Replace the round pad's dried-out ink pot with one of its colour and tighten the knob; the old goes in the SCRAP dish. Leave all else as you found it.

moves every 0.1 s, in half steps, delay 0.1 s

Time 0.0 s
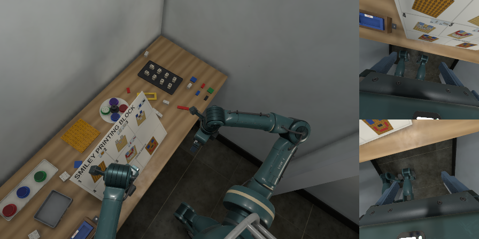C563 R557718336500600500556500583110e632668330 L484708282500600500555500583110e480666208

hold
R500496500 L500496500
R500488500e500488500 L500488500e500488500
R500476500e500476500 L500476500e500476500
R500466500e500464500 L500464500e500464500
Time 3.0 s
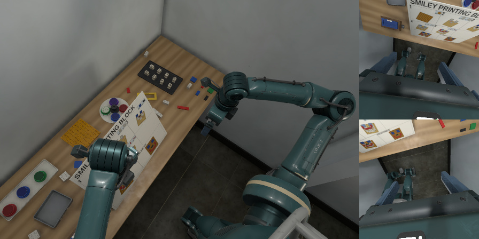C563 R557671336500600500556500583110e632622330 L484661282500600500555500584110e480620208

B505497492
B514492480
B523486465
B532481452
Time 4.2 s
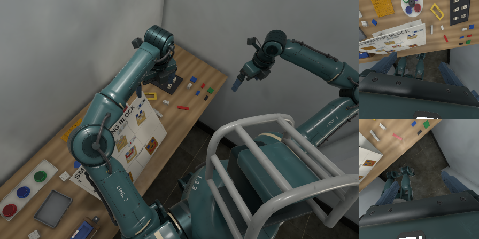C563 R596671380500600500586500552110e660622343 L507661362500600500585500552110e472620292

B536478444
B529483456
B521488469
B511493483
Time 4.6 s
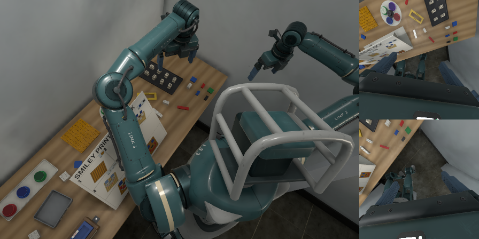C563 R614672391500600500592500538110e672622345 L523661387500600500592500539110e478620325

hold
hold
hold
hold
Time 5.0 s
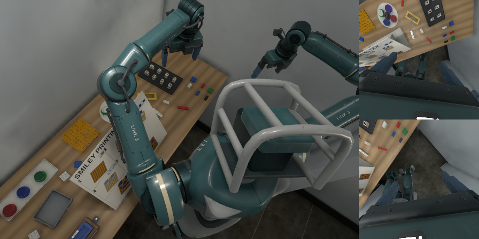C563 R616671392500600500593500537110e675622345 L525661389500600500593500537110e480620331

hold
hold
hold
hold
hold
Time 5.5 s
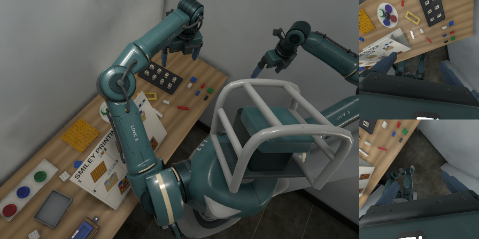C563 R616671392500600500593500537110e674622345 L525661389500600500593500537110e480620331

L482508499500498500460
L460520499500496500460
L431534501500494500460
L413544502500492500460
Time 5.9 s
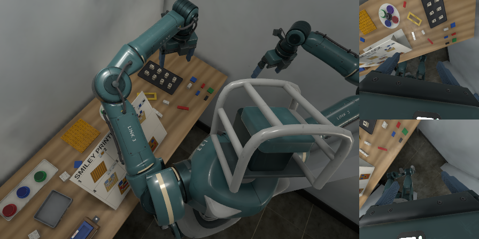C563 R617671392500600500593500537110e674622345 L520663389500600500592500539091e477621330

L404552505500490500460
L402558506500488500468
L403560509500488500500e451530478
L401562512500490500500e457530481
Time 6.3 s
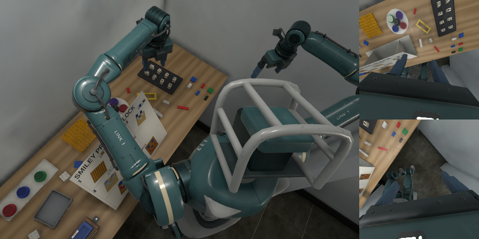C563 R616671392500600500593500537110e674622345 L500675390500600500589500546055e465627326

L403560512500490500500
L403564512500490500500
L407566511500490500500
L412572508500490502500
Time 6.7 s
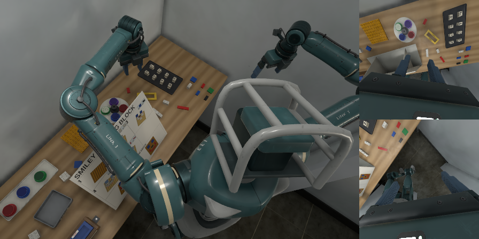C563 R616671392500600500593500537110e674621345 L480688393500600500585500552046e456634322

L420580505500488502500
L427590500500488500500
L440598494502490500500e477542490
L453604488502490500500e480540489
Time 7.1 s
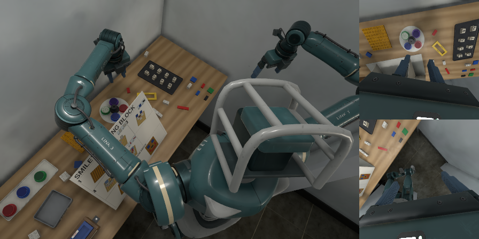C563 R616671392500600500593500537110e674621345 L464705394500600500581500559046e451643321

L470606485500490500500
L481610481500490500500
L491606480500490500500
L497600479500490500500
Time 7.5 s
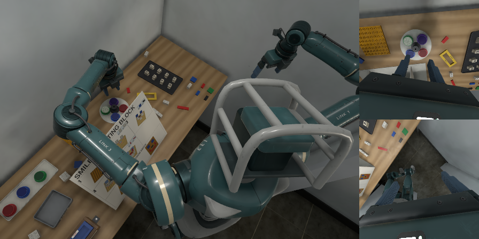C563 R616671392500600500593500537110e674621345 L458728390500600500577500564046e447652319

L499576484500492500500
L498554488500494500500
L499526496
L500510498
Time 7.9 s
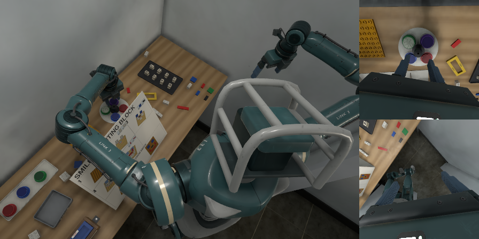C563 R616671392500600500593500537110e674621345 L457742387500600499573500568046e446660318

hold
hold
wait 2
L500514500
L500530500
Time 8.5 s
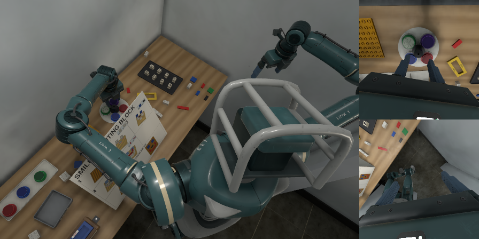C563 R616671392500600500593500537110e674621345 L457743387500600500573500568046e446661318

L498548498
L498554498
L500550498e509520510
L500536500502500500460
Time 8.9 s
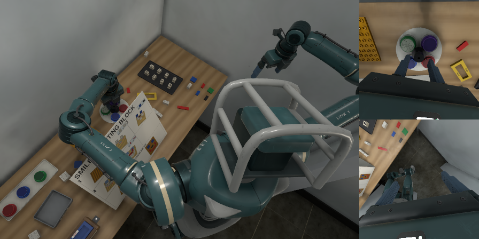C563 R616671392500600500593500537110e674621345 L457751387500600499573500568046e447665320

L500520500502500500460
L498508500500500500460
L500502500500500500463
hold
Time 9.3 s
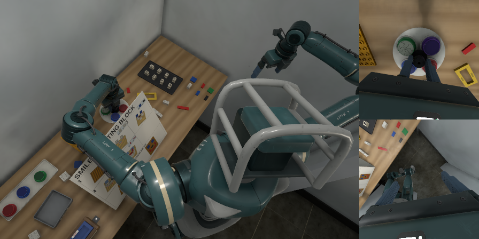C563 R616671392500600500593500537110e674622345 L457756387500600500573500568028e448667321

hold
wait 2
L500506500
L500510500500494500500
L500510500500474500500
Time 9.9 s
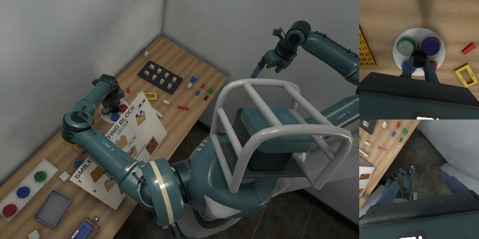C563 R617671392500600500593500537110e674621345 L457756387500600500573500568026e448667321

L500510500500446500500
L500510500500416500500
L500510500500396500500
L502510500500386500500
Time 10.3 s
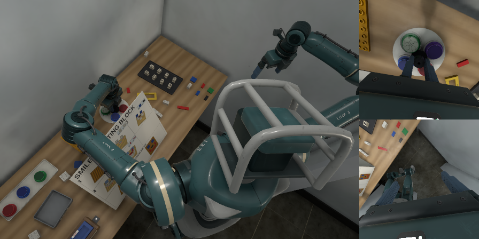C563 R617671392500600500593500537110e674621345 L457756387500600500537500593026e448667321

L502510500500386500500e505492507
L502510500500384498500
L502510502500386498500
L502510502498386500500
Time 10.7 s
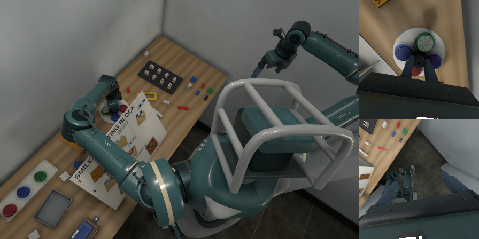C563 R617671392500600500593500537110e674621345 L457756387500600500458500591026e448665321

L502508502498386500500
L500508502500384500500
L500508502500386500500e505492507
L499508504500386500500
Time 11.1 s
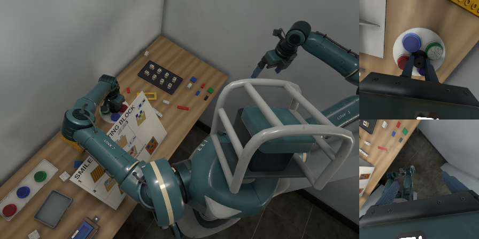C563 R617671392500600500593500537110e675621345 L457756387500600500406500533026e449665322

L499508504500386500500e502508502
L499508504500386500500e498514498
L498508502500384500500e500506500
L498508502500386500500e502500502
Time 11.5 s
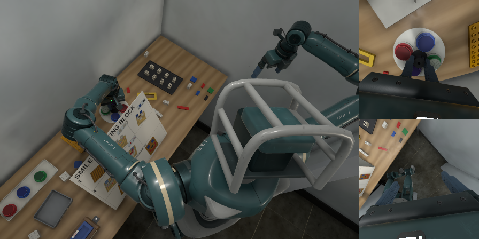C563 R617671392500600500593500537110e674621345 L457756387500600500411500455026e449664322

L498508502500386500500e503496505
L498506502500384500500e500504500
L498506502500384500500
L496506501500386500500
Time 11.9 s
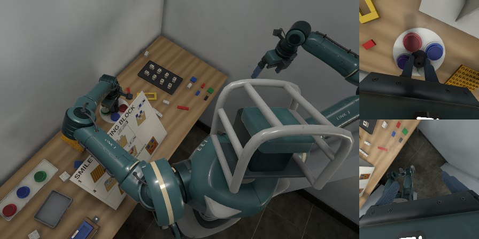C563 R617671392500600500593500537110e674622345 L457756387500600500471500404026e449664323

L496506499500386500500
L496506499500386500500
L496506499498388498500
L496506499498402498500
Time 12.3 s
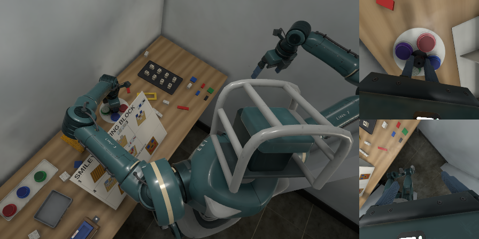C563 R617671392500600500593500537110e674622345 L457756387500600500549500413026e449663323

L496506497500424500500
L496506497498456500500
L496506497498484500500
hold
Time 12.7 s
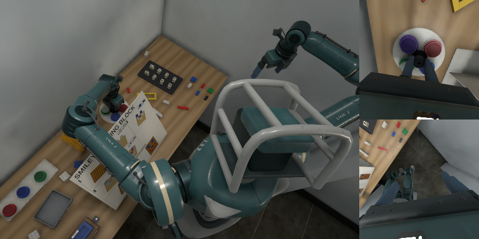C563 R617671392500600500593500537110e674622345 L457756387500600500582500442026e450662323

hold
L496506497500500500526
hold
L498504498
hold
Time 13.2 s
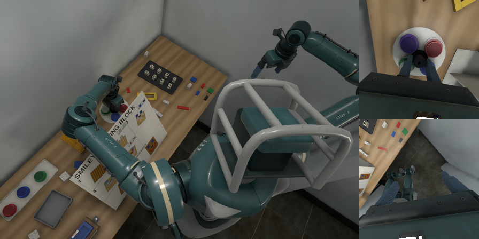C563 R616671392500600500593500537110e674622345 L457757387501600501582500443038e450662323

hold
hold
L500500500500504500500
L500500500500524500500
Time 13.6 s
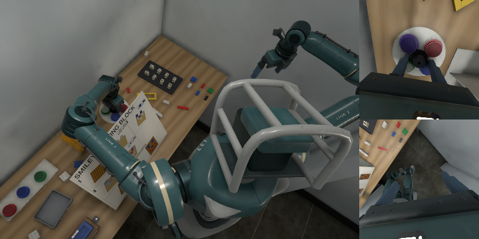C563 R616671392500600500593500537110e674622345 L457757387500600501582500443052e450662323

L500500500500548500500
L500500500500562502500
L498500500500562500500
L488496498500542500500
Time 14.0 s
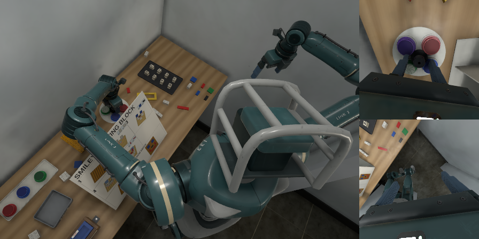C563 R616671392500600500593500537110e674622345 L457757387500600500562500422052e449663323

L472492495500522500500
L459492493500516500500
L451498490500518500500
L461510492500520500500
